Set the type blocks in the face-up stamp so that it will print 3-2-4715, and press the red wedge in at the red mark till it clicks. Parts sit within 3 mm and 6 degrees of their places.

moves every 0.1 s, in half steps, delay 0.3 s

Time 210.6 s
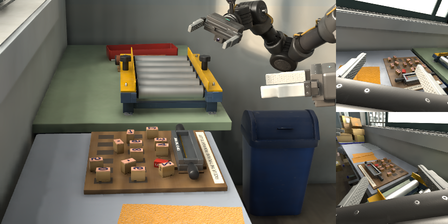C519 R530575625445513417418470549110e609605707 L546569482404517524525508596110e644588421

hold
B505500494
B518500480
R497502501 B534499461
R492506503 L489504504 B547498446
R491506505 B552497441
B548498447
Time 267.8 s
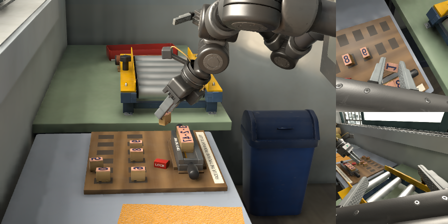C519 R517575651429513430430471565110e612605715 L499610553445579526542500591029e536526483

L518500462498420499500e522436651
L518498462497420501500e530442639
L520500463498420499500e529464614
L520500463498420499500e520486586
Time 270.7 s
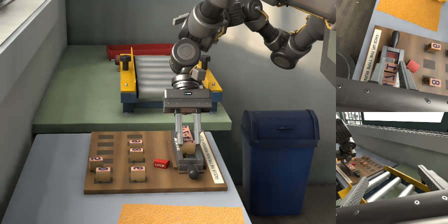C519 R517575652429513430430471565110e612605715 L514619526505579439400500492029e537521533

hold
hold
L500502500501500498510
hold
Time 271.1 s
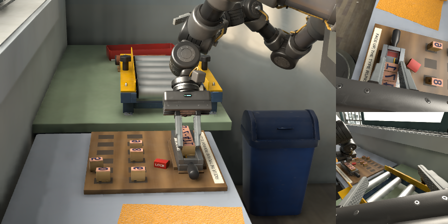C519 R517575652429513430430470565110e612605715 L515620526505579439400500492029e537521533

L500502500500500500500
hold
hold
L500494500
L500486500
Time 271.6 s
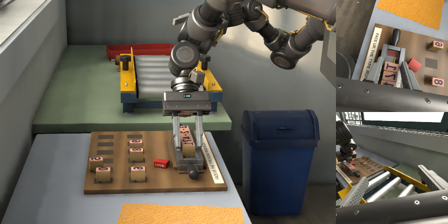C519 R517575652429513430430471565110e612605715 L514620526505579439400500492039e537522534

L500474500
L498466499500502500500
L492472498500516500500
L480484495500532500500
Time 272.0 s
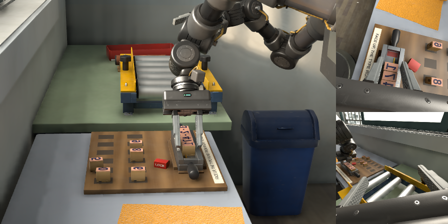C519 R517575652429513430430471565110e612605715 L514619526505579439400500492039e538520533

L468494493500552500500e512470497
L460498491500566500500e507474481
L455500491500576500500e499480462
L452500490500580500500e495482446
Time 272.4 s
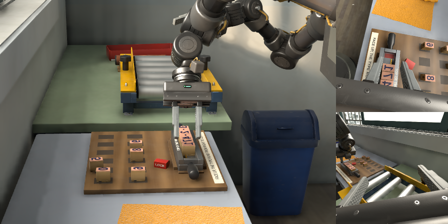C519 R517575652429513430430471565110e612605715 L512614526497579439400500505039e539515533

L450500489500582500500e491486427
L450500489500582500500e486498402
L452500490502582501500e481516370
L450500489502580501500e484532345
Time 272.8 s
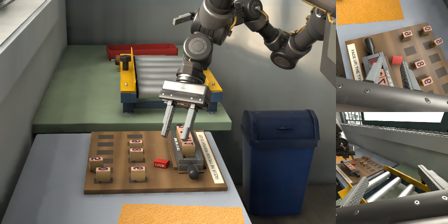C519 R517575652429513430430471565110e612605715 L503614524467579448416501554039e539511523

L450502489502582501500e495552319
L450502489500584500500e510572302
L448500488502584501500e531576304
L448498488502582501500e547566327
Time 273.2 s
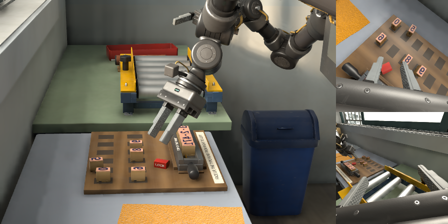C519 R517575652429513430430471565110e612605714 L493614522446579473456500590039e536516495

L448500488502582501500e554554357
L449498491502584501500e550544393
L449500491502584501500e539536425
L449498491502586501500e524528456
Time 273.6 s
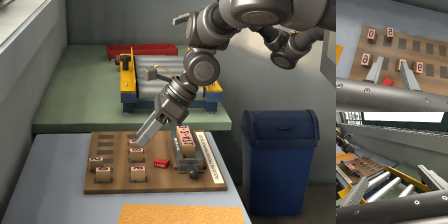C519 R517575651429513430430470565110e612605715 L484614520440580506510500600039e543529462

L449500491502584501500e503520488
L449500491502582501500e485516517
L451504492502580501500e466524541
L457510492502574501500e456534559
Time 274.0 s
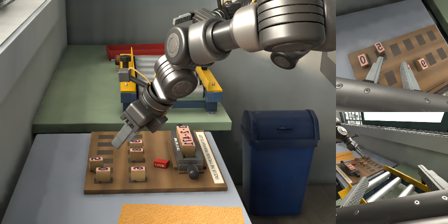C519 R517575651429513430430470565110e612605715 L474614518452580537561500579039e548534452

L465516494502558501500
L475520497500544500500
L485512499500524500500
L496504500500510500500
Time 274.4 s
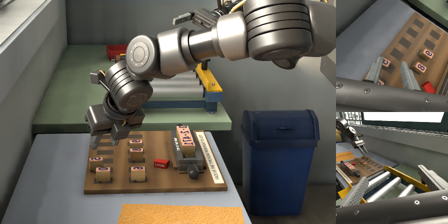C519 R517575651429513430430470565110e612605714 L465615516476579557592500539039e541540462

hold
hold
hold
Re494504504 L499512502
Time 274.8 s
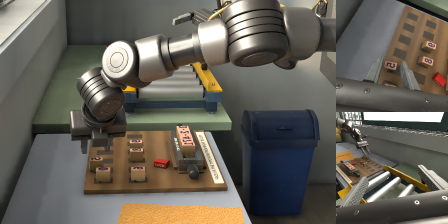C519 R517575652429513430430471565110e612605714 L462618516485579560597500524039e538542468

L501524503
L502532501
L500528500
L500524500
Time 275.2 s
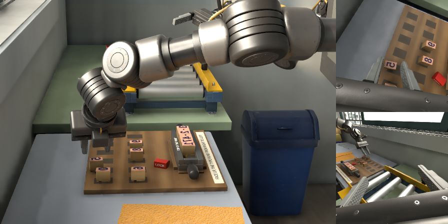C519 R517575652429513430430471565110e611606715 L462619516485579560597500524039e538544468

L500514500
L500506500
hold
L500500500500500500487
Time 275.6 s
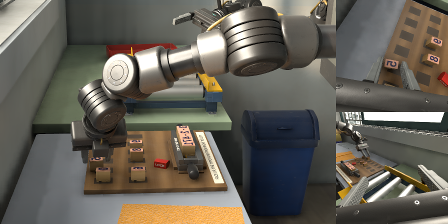C519 R517575651429513430430470565110e611605715 L462624516485579560597500524039e537547469

L500500500
hold
hold
L502498501500500500490
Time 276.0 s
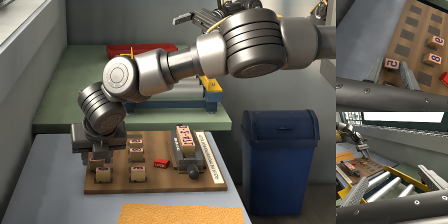C519 R517575651429513430430470565110e611605715 L462625516485579560597500524039e537547469

L502490501500500500490
L500476500500500500490
L500460500
L504448500
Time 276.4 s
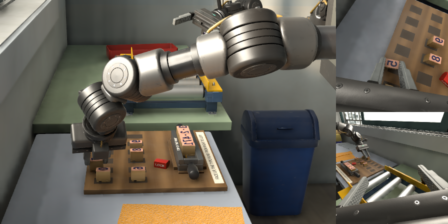C519 R517575651429513430430471565110e611605715 L462625516485579560597500524029e537547469

L521442502500502500500
L544446506500504500500
L573462511500506500500
L593480514500508500500
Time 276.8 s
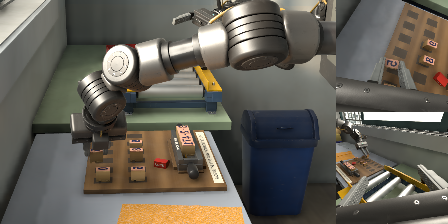C519 R517575652429513430430471565110e611605715 L463617516485579560597500524029e539540467

L608494515501510498500
L612498517501510498500
L614500518501510498500e549506437
L614500518501510498500
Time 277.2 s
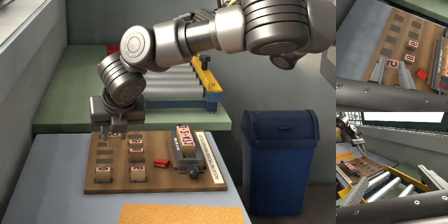C519 R517575651429513430430471565110e611605715 L477610518487579560598501520029e547534454

L607502517501510498500
L599504515500510500500
L582510514500508500500
L562510510500506500500
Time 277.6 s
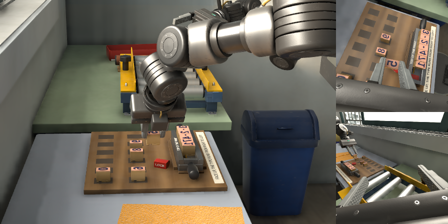C519 R517575651429513430430471565110e611606715 L499610522491579561599500514029e557534443

L533508505501504498500
L513504502
hold
hold
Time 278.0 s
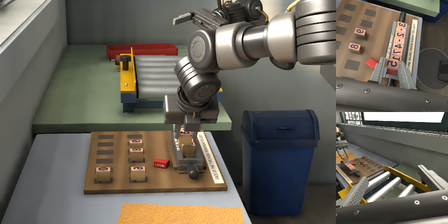C519 R517575651429513430430470565110e611606715 L514612524494579561600501510029e561536439

L500512500
L500522500
L500528500
L498524499
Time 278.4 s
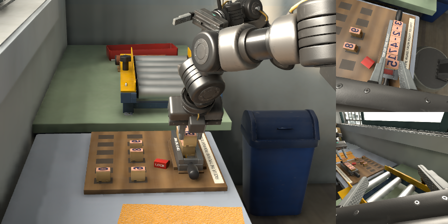C519 R517575652429513430430471565110e611606715 L515612524495579561600500509029e561536439

L500520500
L500516500
L501512503
L500512504e493500505
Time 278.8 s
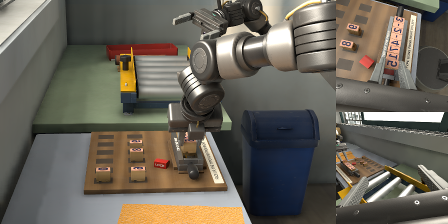C519 R517575651429513430430471565110e611606715 L514617524495579561600500509029e560539439

L500510504
L499506502
L500504500
hold
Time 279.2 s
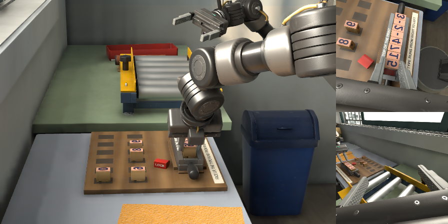C519 R517575651429513430430470565110e611605715 L514620525495579561600500509029e559539440

hold
L500502500500500500510
hold
hold
hold
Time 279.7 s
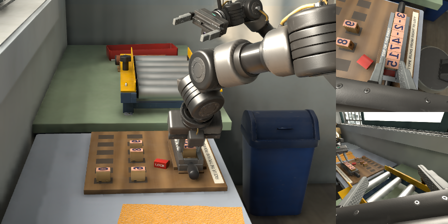C519 R517575651429513430430471565110e611605715 L515620525495579561600500509029e559540440

L500496500
L500490500
L500478500
L500468500
L484466497504514500500
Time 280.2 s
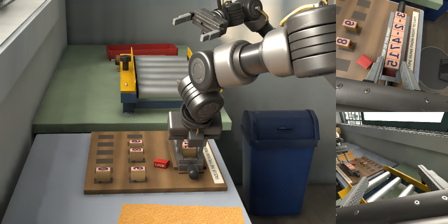C519 R517575651429513430430471565110e611605715 L514620525495579561600500509039e559539440

L454476489511538501500
L426492482516556499500
L417508479517564497500
L434510485513550495500
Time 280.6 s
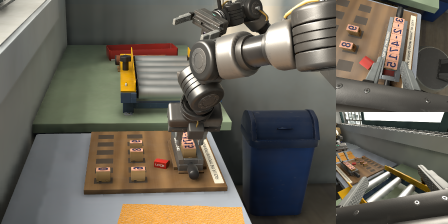C519 R517575651429513430430470565110e611605715 L513614524498578563600500503039e557537441

L465504494507528499500
hold
hold
hold
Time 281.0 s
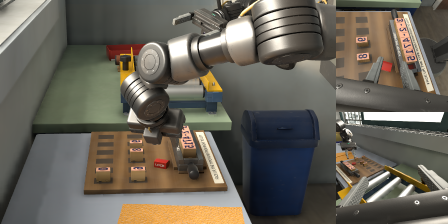C519 R517576652429513431430471565110e611605715 L498615521524571567594500467039e544538458

L498512499
L500524500
L501528498
L501526498
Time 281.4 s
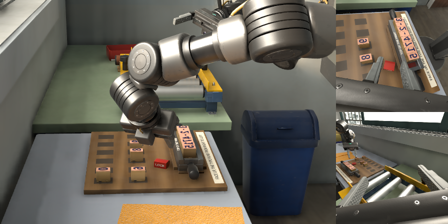C519 R517575651429513430430470565110e611605715 L499615521524571566594500466039e544538458

L500528500
L500530500
L500530500
L500530500
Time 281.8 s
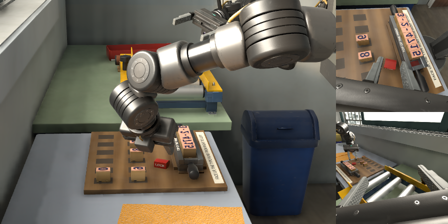C519 R517575651429513430430470565110e611605715 L499620520524571566594500466039e543541458

L500524500
L500514500500500500487
L500506500
hold
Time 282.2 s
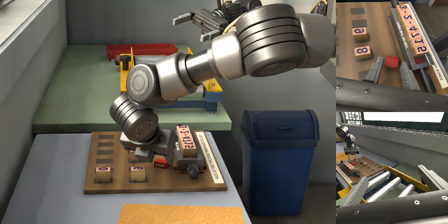C519 R517575651429513430430471565110e611605715 L498626521524571566594500466039e542545459

hold
L500498500500500500490
L501488498500500500490
L501476498500500500490
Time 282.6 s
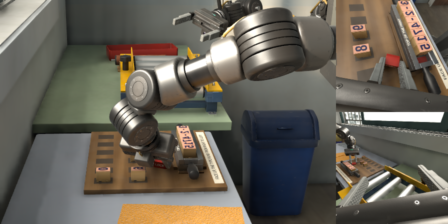C519 R517575652429513430430470565110e611605715 L498628521524571566594500466029e542545460

L500460500
L502448501499498497500
L504440502496488489500
L507438499493474479500
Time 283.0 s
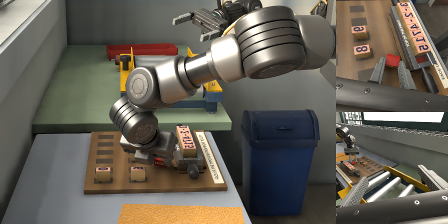C519 R517575651429513430430471565110e611605715 L498625520524571566594500466029e543543459

L510440498489458468500
L512446499487446458500
L513464500484440450500
L514480498483436447500
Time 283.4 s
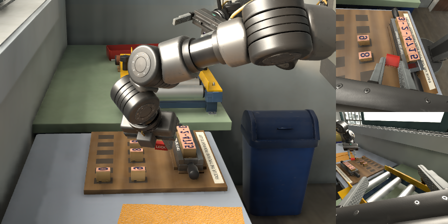C519 R517575652429513430430471565110e611605715 L499613521523571567597490477029e546537455

L514490498484434446500
L514492498486432446500
L514494498486432446500e521512475
L514496498489432446500
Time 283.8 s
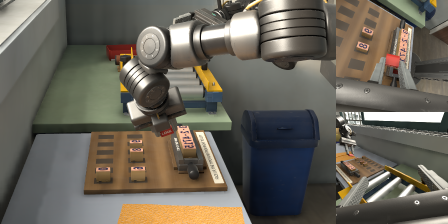C519 R517575652429513430430471565110e611605715 L502607520519571568589459519029e550538449

L513498500489434446500
L514500498491432445500
L514500498491432445500
L516502499491432445500
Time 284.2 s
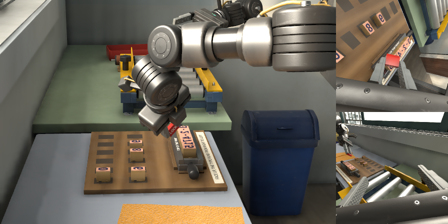C519 R517575652429513430430471565110e611605715 L505606520513571569551436557029e554542444

L516498499493434446500
L516500499494432444500
L514500498496432445500
L514502498497432443500
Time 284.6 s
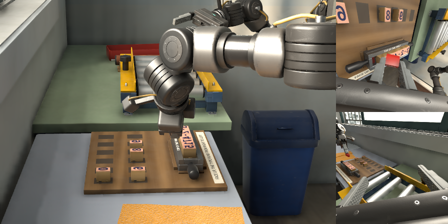C519 R517575651429513430430470565110e611605715 L507606520508571569496431572029e558546439

L514504498499434444500e519512480
L513506500500434445500
L513510500500432445500
L514514498500432445500
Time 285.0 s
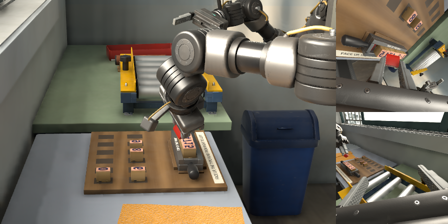C519 R517575651429513430430470565110e611605715 L510606519503571570440445558029e562550435

L514518498501436447500
L513522500504442451500
L512524499504454460500
L507522499503464470500
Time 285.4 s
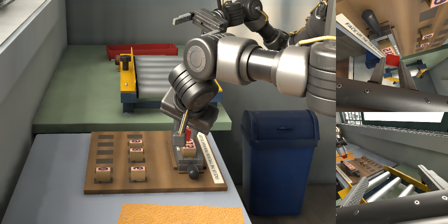C519 R517575651429513430430471565110e611605715 L513608519497571570406474522029e566553432

L504512500502480483500
hold
hold
hold
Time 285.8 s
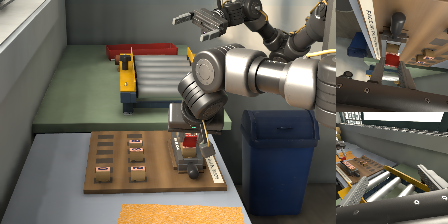C519 R517575651429513430430470565110e611605715 L515613519494571571400499493029e568557431

L501510498
L502520496
L502526496
L499524497
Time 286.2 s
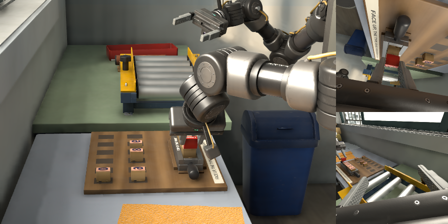C519 R517575652429513430430470565110e611605715 L515613519494571571400500491029e568557431

L500522500
L500520500e495500502
L500516500
L500510500
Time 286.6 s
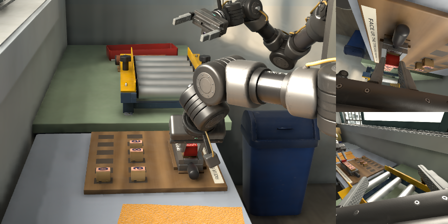C519 R517575651429513430430471565110e611605715 L515618519494570571400500491029e568559431

hold
hold
hold
L500500500499500502510
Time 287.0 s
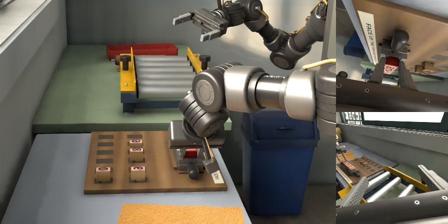C519 R517575652429513430430471565110e611605715 L515621519494570571400500491029e568559431

hold
L500500500500500500500
hold
hold
L500494500
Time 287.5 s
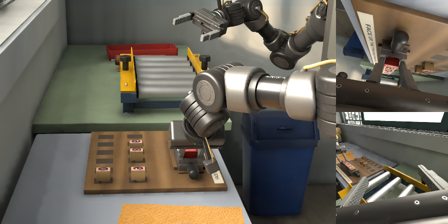C519 R517575651429513430430471565110e611605715 L515621519494571571400500491039e568559431

L500486500
L500474500
L501470503496500500500
L499476511480500499500
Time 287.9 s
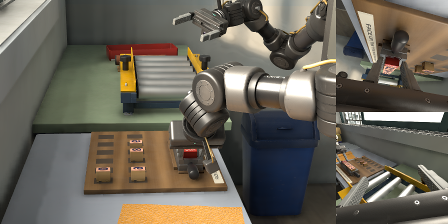C519 R517575651429513430430471565110e611605715 L515620519494571571400500491039e568559431

L497486519466500497473
L498492517470500497500
hold
hold
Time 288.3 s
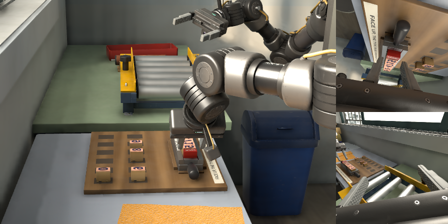C519 R517575651429513430430470565110e611605715 L515615520494578562400500491039e564554434

hold
hold
hold
L499500502
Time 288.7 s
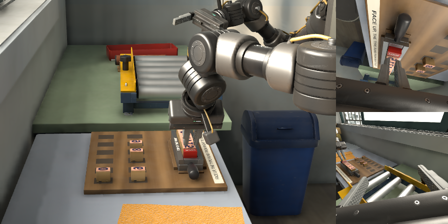C519 R517575651429513430430470565110e611605715 L515615521495582557400500491012e561552437

hold
hold
L500508500
L500516500
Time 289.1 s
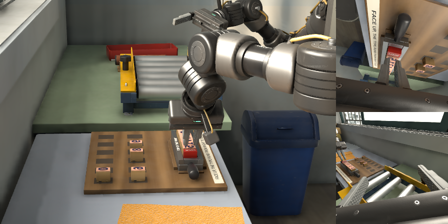C519 R517575651429513430430470565110e611605715 L515615521495582557400500491012e561552437

L501518498
L501516498
L501514498
L502516501
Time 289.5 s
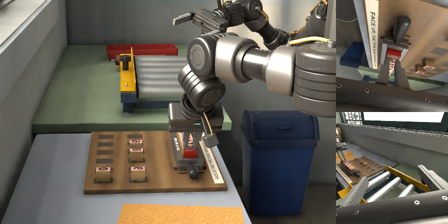C519 R517575652429513430430471565110e611605715 L515617521495582557400500491012e561553437

L502520501
L500524500
L501528498
L501532498
